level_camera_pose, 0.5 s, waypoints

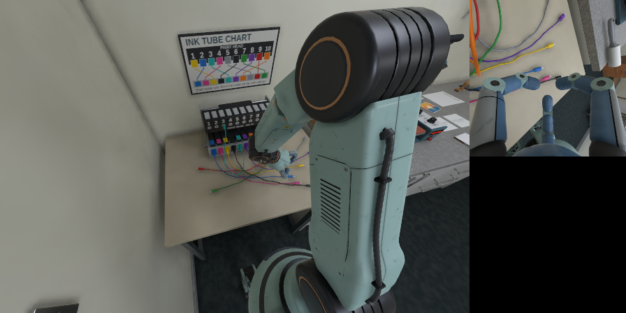R 230 576 412, 60 75 27, 70 -32 -64, 28, tips 0 -22 133, 19 11 133, -19 11 133. Base. Head -14 52. Camera 1556, 0 78 62, 100 0 0
R558644353560575527570468436028t500500500i500500500m500500500 B500500500 E500500

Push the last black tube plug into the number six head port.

R582663345562579496533470411028
